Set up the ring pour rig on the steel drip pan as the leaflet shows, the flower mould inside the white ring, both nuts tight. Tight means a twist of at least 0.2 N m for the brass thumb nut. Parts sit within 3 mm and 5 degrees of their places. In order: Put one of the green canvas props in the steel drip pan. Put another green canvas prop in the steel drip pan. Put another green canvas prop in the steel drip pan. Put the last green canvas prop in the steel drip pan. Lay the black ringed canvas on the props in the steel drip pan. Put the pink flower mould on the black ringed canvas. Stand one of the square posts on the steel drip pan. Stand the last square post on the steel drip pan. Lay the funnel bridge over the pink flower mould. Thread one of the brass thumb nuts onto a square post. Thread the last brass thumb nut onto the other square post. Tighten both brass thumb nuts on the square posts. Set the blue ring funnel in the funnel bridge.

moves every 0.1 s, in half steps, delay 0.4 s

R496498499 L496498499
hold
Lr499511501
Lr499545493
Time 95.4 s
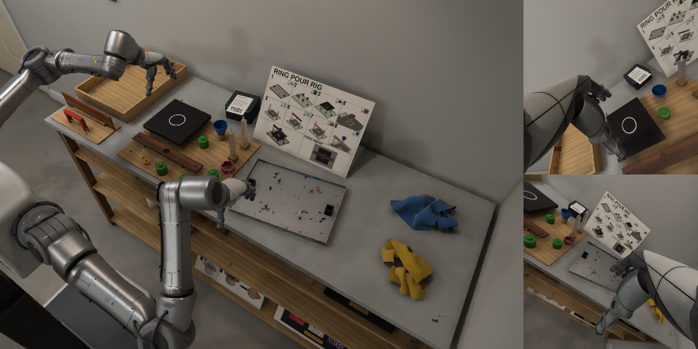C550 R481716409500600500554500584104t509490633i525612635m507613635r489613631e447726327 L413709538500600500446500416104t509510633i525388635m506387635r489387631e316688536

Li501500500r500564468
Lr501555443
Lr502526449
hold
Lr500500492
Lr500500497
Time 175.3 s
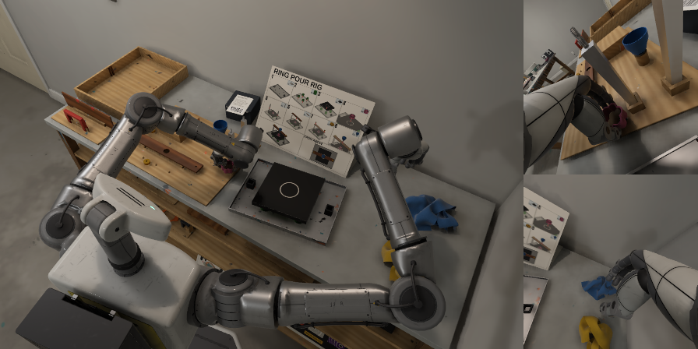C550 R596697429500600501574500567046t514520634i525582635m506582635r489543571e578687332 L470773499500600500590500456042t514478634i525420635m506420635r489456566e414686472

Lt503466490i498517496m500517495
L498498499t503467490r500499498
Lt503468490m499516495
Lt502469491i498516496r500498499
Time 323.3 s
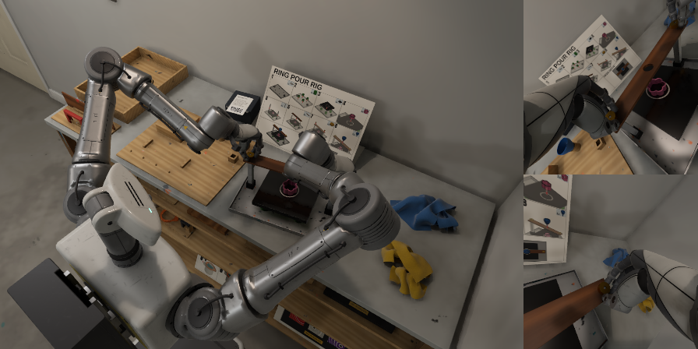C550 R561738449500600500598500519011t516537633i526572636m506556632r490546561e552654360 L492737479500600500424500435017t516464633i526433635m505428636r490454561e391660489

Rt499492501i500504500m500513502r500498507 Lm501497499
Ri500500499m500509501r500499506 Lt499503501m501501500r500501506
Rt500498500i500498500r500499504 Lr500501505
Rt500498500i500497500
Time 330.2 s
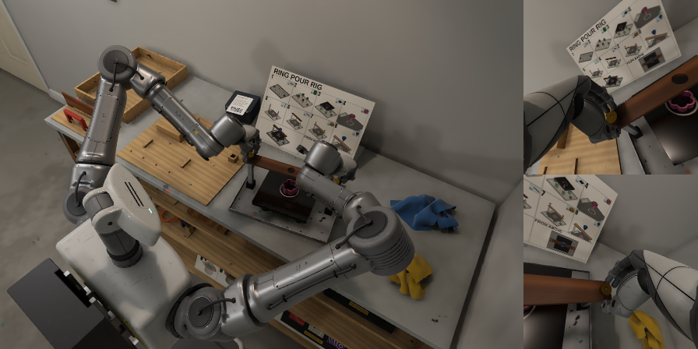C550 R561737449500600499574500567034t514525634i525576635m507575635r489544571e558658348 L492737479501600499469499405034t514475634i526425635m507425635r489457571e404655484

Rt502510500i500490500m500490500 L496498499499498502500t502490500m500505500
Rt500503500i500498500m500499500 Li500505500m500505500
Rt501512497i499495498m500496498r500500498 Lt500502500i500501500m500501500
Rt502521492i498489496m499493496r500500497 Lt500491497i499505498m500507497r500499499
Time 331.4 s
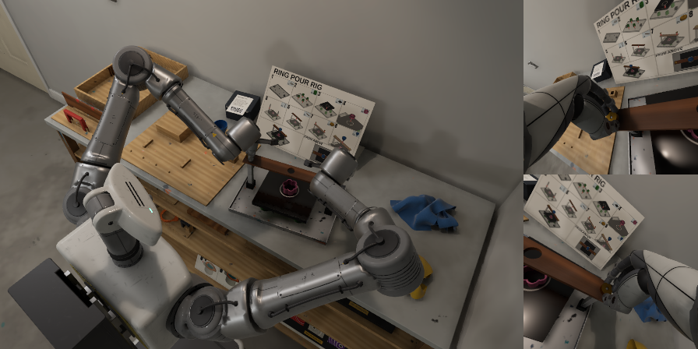C550 R562738449500600501546499589012t516537633i526571635m506561632r489544566e561661341 L493737479500600500505500400015t516465633i526436634m506431635r489457568e415652480

R496498501498580499500t501523491i496482494m500496499 L494498500498580499500t501479492r500499497
R493498502498580499500t501522492m500495497r500501499 L493500502499578498500t501479492m500515494e425530530
R493498502499564498500t500517494i497483495m500497499r500501499 L494500500499564498500t500482493m500519492r500499498
R494498500499546498500t500514495i497485496m500499500 L489498501501548498500t500485495i499504499m499520491
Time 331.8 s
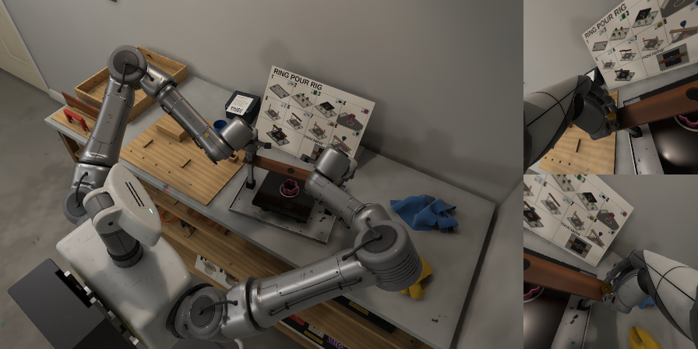C550 R562737449499600501566500575012t516537633i528570636m506561633r489545563e559659344 L493737479500600500480500402014t516464633i526437634m507432635r489456564e409654482

R493498502498526499500t501514496i498487497m500501502 L491498502501526498500t499487495i500499500r500498499
Rt501512496i499490497m500502501 L493498504498508499500t499491497m500514495
Rt500506498i499494498m500506502r500499502 Lt500497499i500499500m501505498r500500501
Rt498494500i499502499m500513503r500499506 Lt500501500i500501500m501500500r500501501
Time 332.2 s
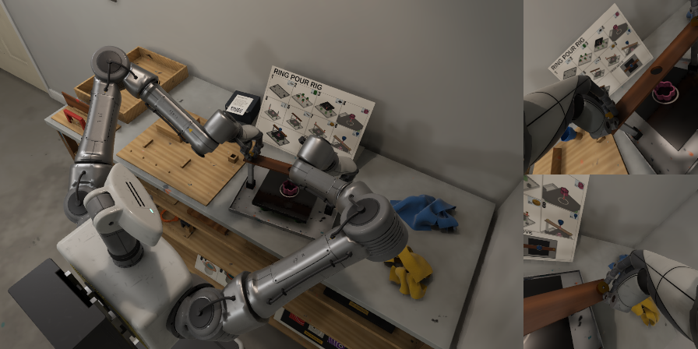C550 R562738448500600501595500530005t517541632i526568635m506555630r489546561e554655357 L493737478500600500432500427008t517460632i524443632m507429636r489455561e395659488

Rt497486501i500508500m500518503r500497510 Lt500501500i500501500m501500500
R494498507t497485502i500508500r500498509 Lt500501500i500499500m500500499
Rt498487501i500507500 Lt500500499
Rt499495500i499503500 Lt500502499i500497499m500498499
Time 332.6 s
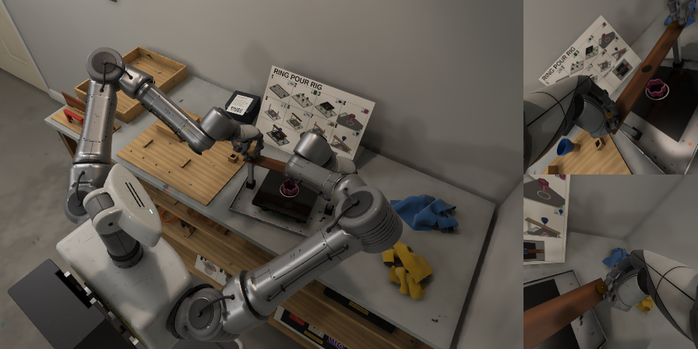C550 R562737448500600500598500519005t517541633i526567636m507557632r489546560e553655360 L493737478500600500424500435008t517459632i524442632m506428637r489454560e391660489

Rt500499500i499500500 Lt499508500i500489501m500495499r500501503
Rt500501500i500499500 Lt498512502i501484502r500501506
Lt498510502i500482503m500499499r500501506
L496500501500496500500t499505502i500488502m500502500r500501506
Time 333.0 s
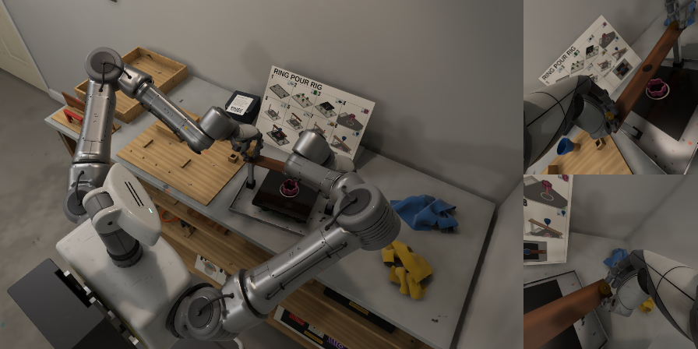C550 R561737449500600500598500519033t515526634i526575635m507575635r489543571e552655361 L493737478500600500424500435013t517462632i525441633m506426637r489455561e391660489

L497498497500484500500i500497501r500501504
L500496494500466500500i500502500r500501503
R499498498 L500496494500444500500i500504500r500500502e557480483
R498498499 L499498496500428500500
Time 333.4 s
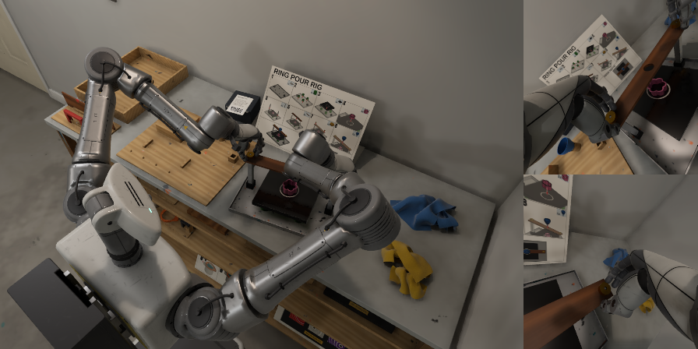C550 R561738449500600500598500519034t514525634i526576635m507575635r489543571e553655361 L492737479500600500424500435033t515473633i525426634m506421636r489456566e390660489

L501498498502420501500t500501500
L501500498501422502500e585478464
Re496498505 L501498498501436502500
Rt500501500i500499500m500499500 L499496498501454502500t500498500i500501500m500502500
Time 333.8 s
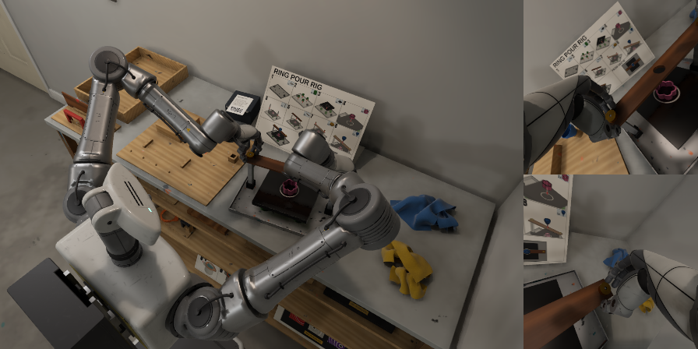C550 R561737449500600500598500519034t514525634i526576635m507575635r489543571e553655361 L492737478500600499443500418034t515474634i525423635m506424636r489457571e396658487

Rt501504500i500495500m500496500 L496498499502476501500t501494500i500504500m500506500
R496498501 Lt501491500i500508500m500509499
Rt501504500i500495500m500496500 Lt501495500i500510500m500506499
Rt501504500i500495500m500495500 L498498499499500502500t501496500i500504500m500501500
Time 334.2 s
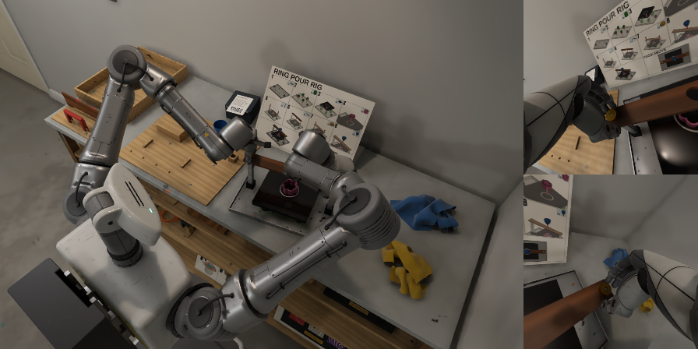C550 R561738449500600500598500519034t514525634i526576635m507575635r489543571e552654361 L492737478501600500494500400034t514475634i525425635m506424636r489457571e412653481

Lt500500499i500499500m500501500
Rt500501500 Lt501487496i499504498m500507497r500500498
Rt500506499i499498499m500499499r500500499 Lt502477492i499511496m500513495r500500497
Rt501512497i499495498m500497498r500500497 Lt503472489i498514495m500516493r500500497
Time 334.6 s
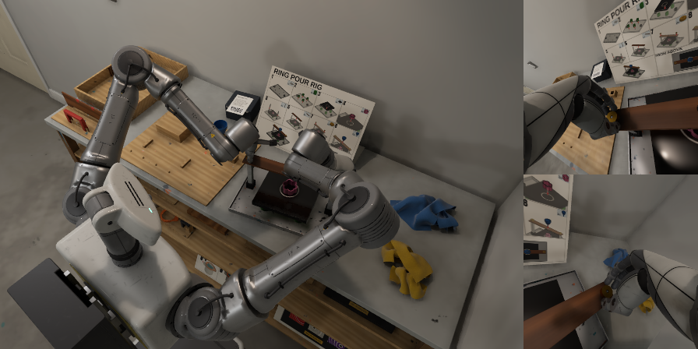C550 R561737449500600500598500519026t515529634i526571635m507571635r489543571e552654361 L492737479500600500504500400021t516468634i525432635m506430635r489457571e415652480

Rt501512497m500497498 Lt503473489r500500497
Rt501512497i499493499m500496499r500500497 Lt503472489i498513496m499516493r500500497
Rt500510497i499493498r500500497 Lt502473489r500500497
Rt500507498i499494499m500499500r500500497 L497498497501502498500t502476491i498511496m499515494r500500497
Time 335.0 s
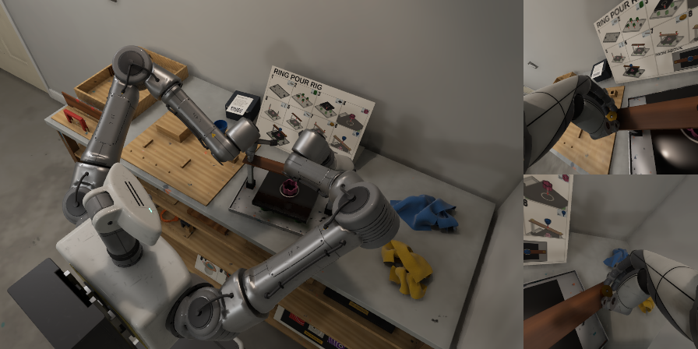C550 R561737449500600500598500519020t515531634i525568635m506567635r489543571e552654361 L492737479500600500504500400016t516465633i526434635m507431635r489456569e415652480

Rt500508498i499494498m500499500r500501497 L497498497501516498500t501481493i498508497m499513495r500499497
Rt500510498r500501497 L499498498500534500500t501482494m499512495r500499497
Rt500510498r500501497 L496498499500556500500t501481494r500499497
Rt500509498i499495499r500501497 L496498499500572500500t502479493i499510497m500513495e430522532
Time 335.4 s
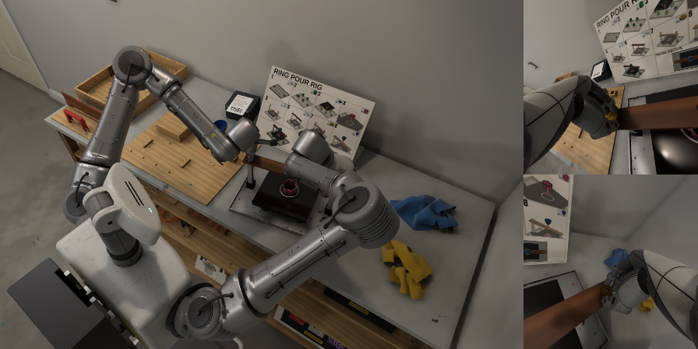C550 R561737449500600500598500519017t516533634i526567635m507565634r489543567e552654361 L492737479500600500504500400015t516464633i526434635m507431635r489456566e415652480

Rt500508498i499496499 L494498498498580499500t502476491i498512496m501514494r500499498
Rt500508498r500501498 L494500500498578499500t502476490m501515493
Rt500508498r500501499 L493498502501564498500t501478491i498508497r500498499e435524523
R499500498t500509498i499494499m500498500 L493498502501548498500t501479492i499507497m500515494
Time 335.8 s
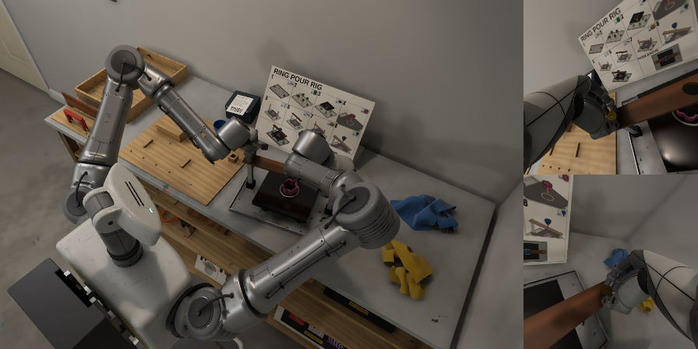C550 R561737449500600500598500519017t516532634i526567635m507565634r489545563e552654361 L492737478500600500473500404015t516464633i525434635m505431635r489455562e408654483

Rt500508498r500501499 L496498501498526499500t501480492
Rt500506499i499495499m500499500 L495498503498510499500t500485495i499506498m500512496
Rt500502500i500498500m500501500r500499500 Lt500495499i500501500m500505499
Rt500499500i500500499r500499501 Lt500501500i500498501m500501500
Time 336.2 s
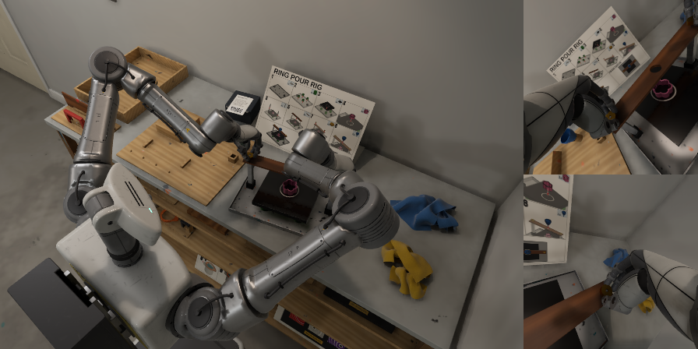C550 R561737449500600500598500519017t516533634i526568636m507565634r489546561e552654361 L492737478500600501430500429014t516463633i525436634m506429636r489454560e394659488

Ri500501500m500502500 Lt500501500m500500499
Rt500499500m500502500 Lt500501500i500498500m500500499
Rt500498500i499501500m500502500 L495500503t500500499i500498500m500500499
Rt499496500i499503500m500504500 Lt500502500i499497500m500498500
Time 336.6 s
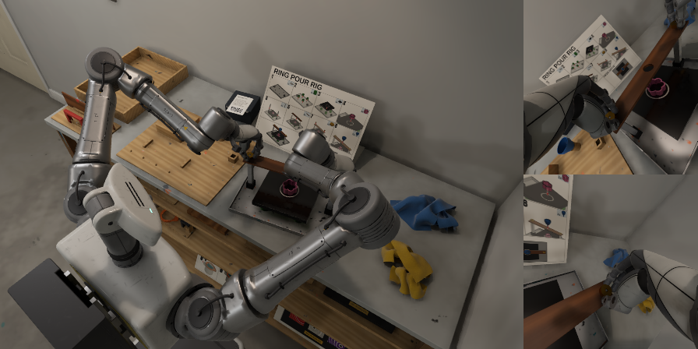C550 R561737449500600500598500519017t516532634i526568636m507564634r489546560e552654361 L492737478500600500424500435014t516463633i525437634m506428636r489453560e391660489

Rt499494500i499508499m500508500r500499503 Lt499508500i499492500m500495499r500502503
Ri500508499m500508501r500499506 Lt498510500i499490500r500501505
Rt499495500i500507499r500498507 Lt499507501i500491501m500498500r500501506
Ri501501500r500499506 Li501497501m500501500r500501506
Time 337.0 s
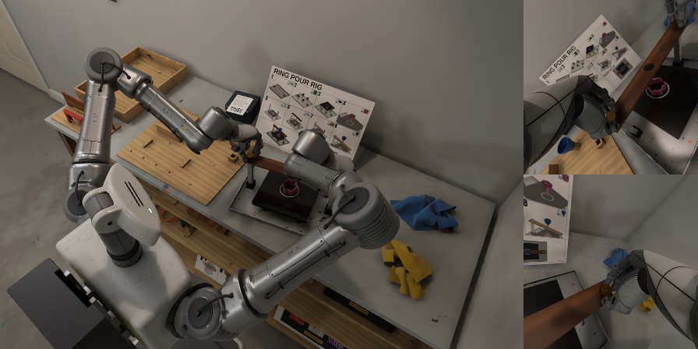C550 R561737449500600500598500519021t515531634i526570636m507567634r489546561e552654361 L492737478500600500424500435019t516465633i526433635m506426636r489453560e390660489

Rm500501500r500499504 Lm500502500r500501505
Ri500498501r500500503 Lr500502504
Li500501500r500501503
Ri500499500
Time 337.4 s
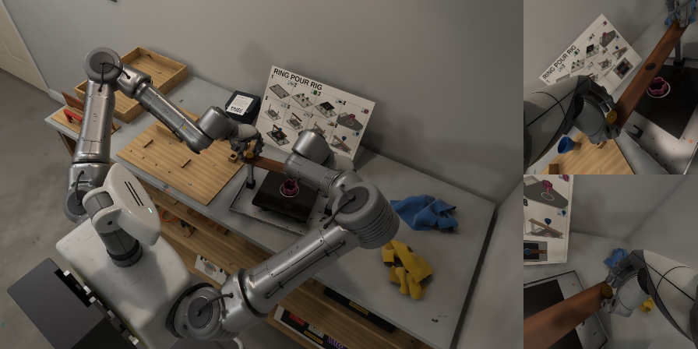C550 R561738449500600500598500519034t514526634i525578635m507575635r489544567e552654361 L492738479500600500424500435036t514475634i525423635m506422635r489455566e390660489

Rt500501500
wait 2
R497498497500484500500t500502500 L501498498500484500500
R497498495501464498500 L502498501500464500500
R500496494502444499500 L504496499500444500500e557480483
